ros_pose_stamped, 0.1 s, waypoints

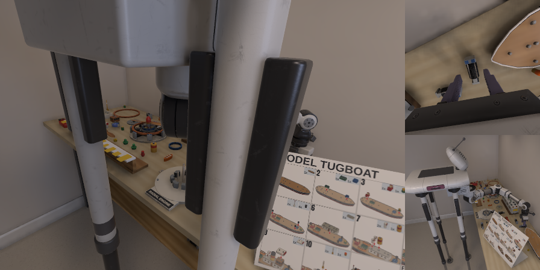R 767 -134 55, 0 -1 -100, -19 -98 1, 50. Base. Camera -39 -220 501, 75 52 -41, 60 -80 8
pose: {position: {x: 0.7667, y: -0.1338, z: 0.0553}, orientation: {x: 0.996, y: -0.094, z: -0.002, w: 0.004}}
gripper: {position: 0.0498}
base: {forward: 0.0000, left: 0.0000, turn_left: 0.000}

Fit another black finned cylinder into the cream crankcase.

pose: {position: {x: 0.7671, y: -0.1351, z: 0.0280}, orientation: {x: 0.996, y: -0.091, z: -0.002, w: 0.004}}
base: {forward: 0.0000, left: -0.0004, turn_left: -0.001}
